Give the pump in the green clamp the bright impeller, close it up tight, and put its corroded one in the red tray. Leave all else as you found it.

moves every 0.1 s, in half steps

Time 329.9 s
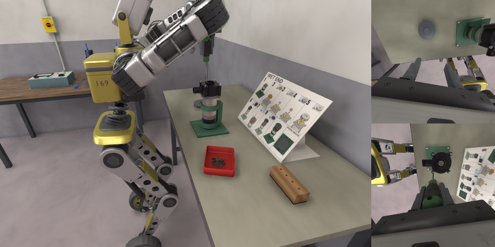C530 R521545476500600500586500550032e517507406 L508555548500600500486500401059e454530585

R498500501501388502500e506508501
R499500498500386500500e504504502
R499500498500386500500e500500500
R500500500500386500500e501502502
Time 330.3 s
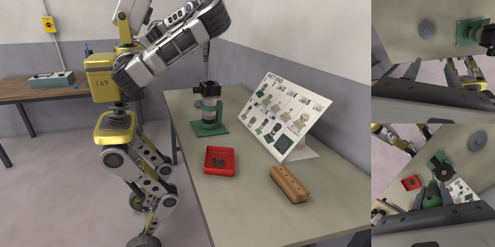C530 R521545476499600500518500598032e518508406 L508555548500600500486500401059e454530585

R500498500500386500500e498498501
R500500500500394500500
R500500500500434500500e503506501
hold
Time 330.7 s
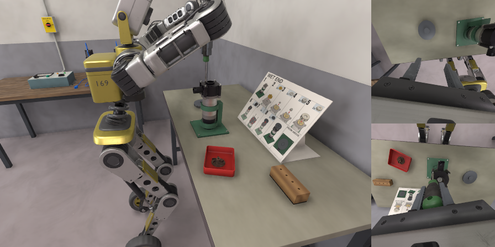C530 R521545476500600500450500586032e518509407 L508555548500600500486500401059e454530585

R500498500
R500498500500500500500
hold
R500502500
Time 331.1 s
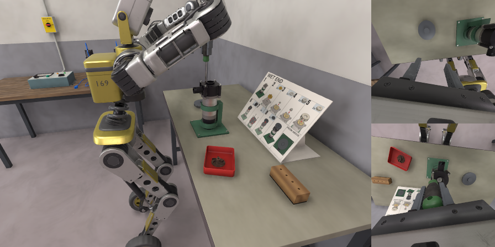C530 R521545476500600500448500586032e518509407 L508555548500600500486500401059e454530585

R500514500
R500524500500508500500
R500518500500548500500
R500508500500590500500
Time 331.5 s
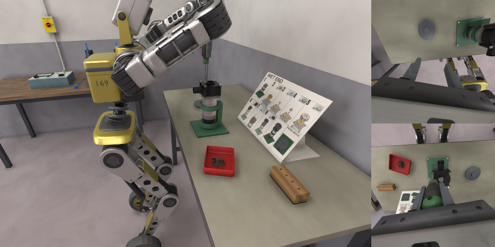C530 R521547476500600500471500596032e518509406 L508555548500600500486500401059e454530585

R500510500500610500500e484474494
R500510500498614501500e481470496
R501510502498614501500e480472499
R501510502498614501500e479474501
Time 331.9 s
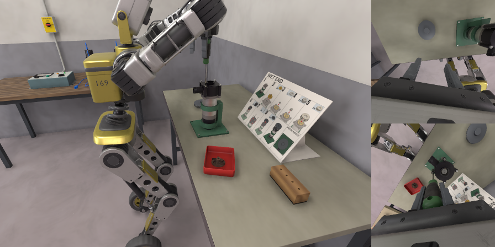C530 R521547476500600500553500585032e514503405 L508555548500600500486500401059e454530585

R500510500498614501500e477474501
R500510500498616501500e475472502
R500510500498616501500
R498510501498614501500
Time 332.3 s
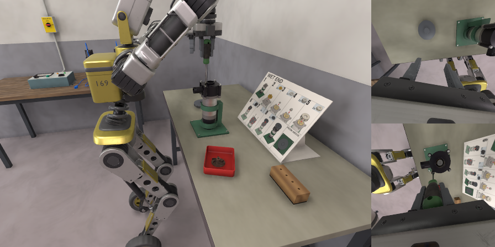C530 R521547476500600501599500515032e509497405 L508555548500600500486500401059e454530585

R498510501498614501500
R500510500498616501500e468470509
R500510500498616501500e464468511
R500510500498614501500e465472513
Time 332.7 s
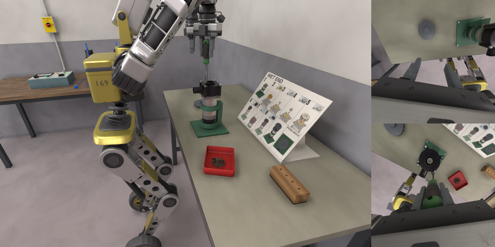C530 R522547476500600500575500434032e502490407 L508555548500600500486500401059e454530585

R500510500498614501500e465474516
R500510500498614501500e461474518
R500510500498614501500e473482513
R498510501498616501500e493496504
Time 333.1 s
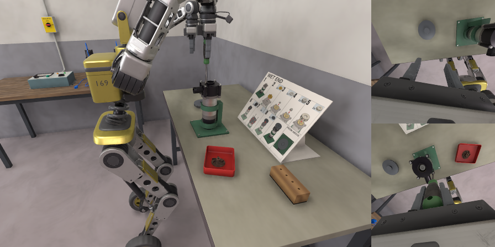C530 R522547476500600500500500400032e494485410 L508555548500600500486500401059e454530585

R497510499500616500500e503502498
R499510498500614500500e505502497
R500510500500614500500e503502501
R500508500498608501500e498500504
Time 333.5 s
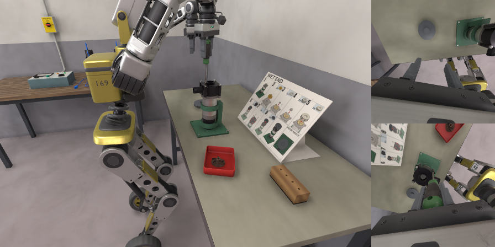C530 R521547476500600500424500435032e494485409 L508555548500600500486500401059e454530585

R500496500498568501500
R500486500500516500500
R500486500500456500500
R500492500500410500500
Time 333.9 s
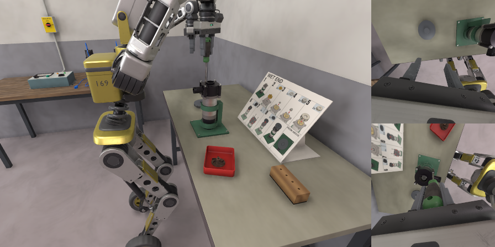C530 R521545476500600500428500431032e495485409 L508555548500600500486500401059e454530585

R501498502501392502500
R501500502501388502500
R500500500500386500500
R500500500502386499500e529524493
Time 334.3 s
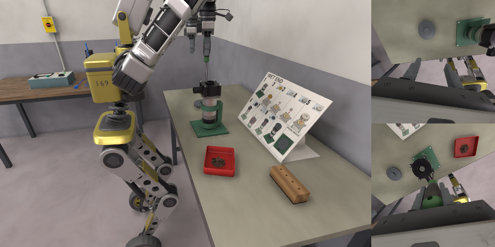C530 R522545476500600500505500400032e504492406 L508555548500600500486500401059e454530585

R499500503501388502500e521520496
R498500501500388500500
R498500501500386500500e525524498
R500500500500386500500
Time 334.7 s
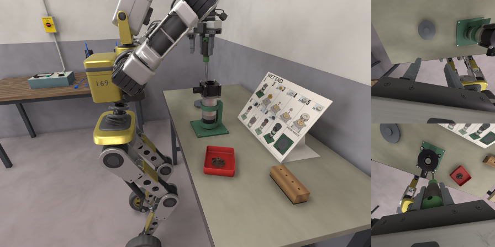C530 R521545476500600500579500439032e509497406 L508555548500600500486500401059e454530585

R500500500501386502500
R500500500501386502500e522528500
R500500500500388500500
R498500501500388500500
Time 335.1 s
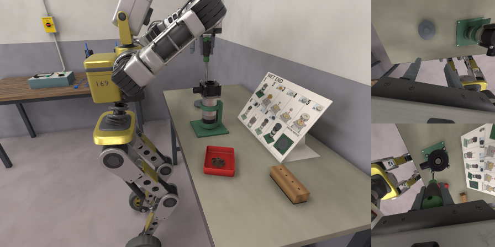C530 R521545476500600500598500520032e514503406 L508555548500600500486500401059e454530585

R498500501501386502500
R500500500501386502500e518524502
R499500498500386500500e508512502
R497498499500386500500e503506501
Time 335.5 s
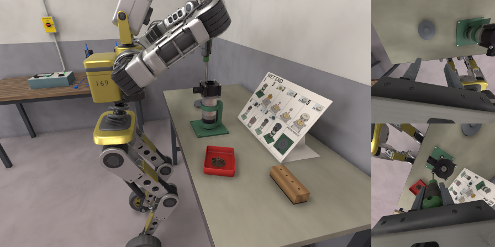C530 R521545476500600500549500587032e518508406 L508555548500600500486500401059e454530585

R499500498500386500500e500500500
R500500500500386500500e502500499
R500498500500386500500e499498498
R500498500500394500500e500502500
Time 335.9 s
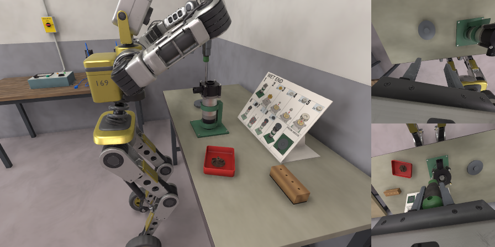C530 R521545476500600500466500594032e518508406 L508555548500600500486500401059e454530585

R500500500500434500500
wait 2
R500498500500500500500
hold
R500502500
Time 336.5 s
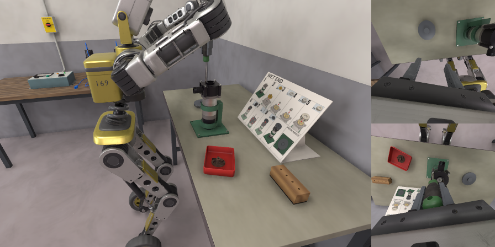C530 R521545476500600500448500586032e518509407 L508555548500600500486500401059e454530585

R500514500
R500524500500508500500
R500518500500548500500
R500508500500590500500e487480494
